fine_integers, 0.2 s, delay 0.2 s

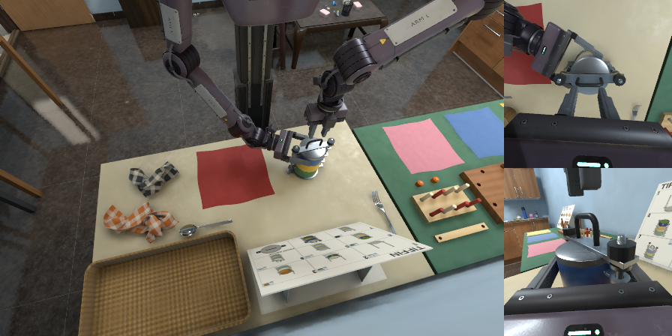R 329 104 120, 52 86 0, 86 -52 0, 95. L 334 108 228, 0 0 -100, 7 100 0, 33. Base. Camera 762 -223 844, -49 13 -86, 24 97 1
32907,10400,11965,-15960,-9004,-15978,9541,33359,10770,22788,1178,31392,-48,3326,0,0,0

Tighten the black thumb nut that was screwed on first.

32904,10450,11964,-15925,-9075,-15987,9050,33291,12659,22749,-10349,29640,-9,3326,-3,4,1
